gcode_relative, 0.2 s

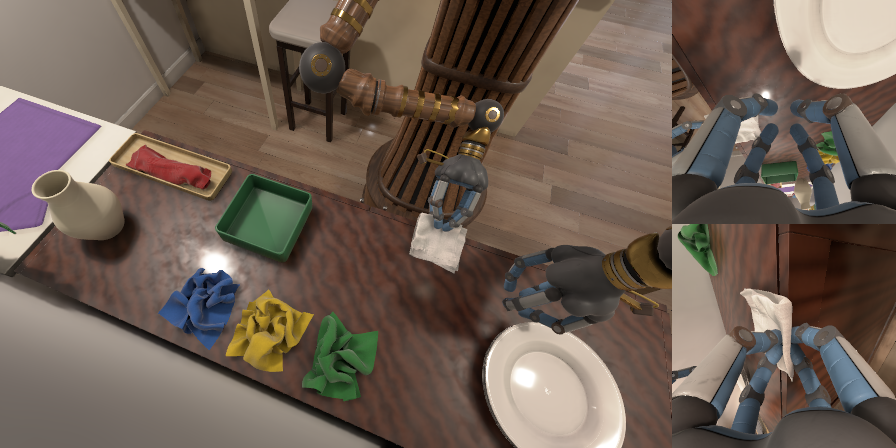R 566 26 13, 79 -1 -61, -42 71 -56, 12, tips 0 -14 179, 18 1 180, 1 18 180, -13 0 179. L 746 189 116, 9 -31 -95, 73 67 -14, 32, tips 0 26 179, 26 0 179, 0 -25 179, -26 0 179. Base. Camera 1036 -112 745, -44 -15 -88, -35 93 2

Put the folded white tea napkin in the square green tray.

T1 G91 G1 X0.0 Y0.0 Z0.0 A0.0 B0.0 C0.0 S0.0
T1 M100 (thumb) 0.0 3.4 0.1
T1 M100 (index) -3.4 -0.5 0.5
T1 M100 (middle) -0.3 -2.1 1.0
T1 M100 (ring) 2.4 0.0 0.5
T2 G91 G1 X0.0 Y0.0 Z0.0 A0.0 B0.0 C0.0 S31.9
